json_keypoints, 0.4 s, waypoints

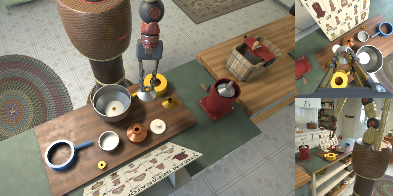R 568 -225 270, 25 -33 -91, -78 -62 1, 25. Base. Camera 847 -585 907, -32 42 -85, 76 64 3
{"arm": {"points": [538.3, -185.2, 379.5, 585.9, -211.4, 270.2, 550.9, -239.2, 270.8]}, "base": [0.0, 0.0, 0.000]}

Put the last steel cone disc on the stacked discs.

{"arm": {"points": [624.4, -76.7, 406.3, 670.4, -97.7, 297.0, 658.7, -114.0, 297.1]}, "base": [0.1, 0.1, 0.000]}
